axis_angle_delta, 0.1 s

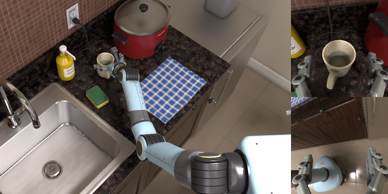R 482 -327 962, 27 69 -67, 67 -64 -39, 104. L 725 494 1010, 78 35 -52, 41 -91 0, 104. Camera -331 534 2266, 56 -13 -82, -9 -99 9

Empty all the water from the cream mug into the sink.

right position: 0.0 0.0 0.0
left position: 1.5 0.7 -2.8
